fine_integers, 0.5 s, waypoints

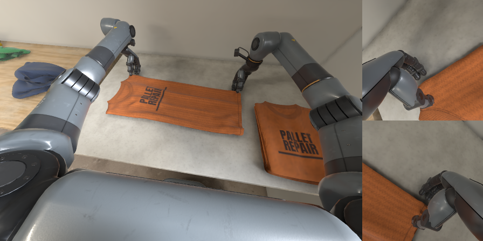R 637 -216 36, -54 6 -84, 83 -8 -55, 48, tips 16 15 123, 27 81 125, 6 79 125, -15 78 121. L 695 371 36, -45 4 -89, -89 9 45, 47, tips 17 -15 124, 26 -78 125, 6 -78 125, -15 -79 121. Base. Head 8 58. Camera 118 10 489, 53 7 -85, 14 -99 0
63677,-21571,3561,-19701,-17832,5229,4841,1645,1509,12314,2661,8054,12494,560,7945,12492,-1539,7830,12095,69523,37132,3620,18670,-20645,-4820,4704,1726,-1479,12360,2640,-7828,12471,560,-7838,12494,-1546,-7893,12063,0,0,0,1375,10105

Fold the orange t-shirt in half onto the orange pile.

65920,-21791,5697,-20849,-18923,3742,4673,1634,1523,12315,2661,7856,12491,560,7920,12504,-1560,7783,12104,71578,36946,5891,19683,-21810,-2940,4732,1707,-1454,12329,2628,-7851,12466,560,-7830,12498,-1565,-7829,12087,-1,0,0,1370,10104
